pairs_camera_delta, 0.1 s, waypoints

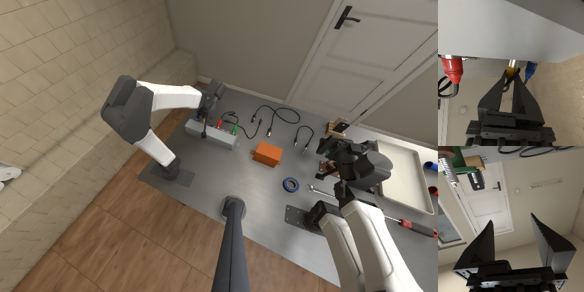R 446 -14 576, 26 -77 58, -97 -19 17, 75. L -69 -156 753, -8 -20 98, -95 -27 -14, 18. Camera 630, 0 -52 -85

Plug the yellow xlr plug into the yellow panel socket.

L: position x=+0 y=-1 z=+1 rotation rx=-0.3 ry=-0.5 rz=-0.2 grip=-10
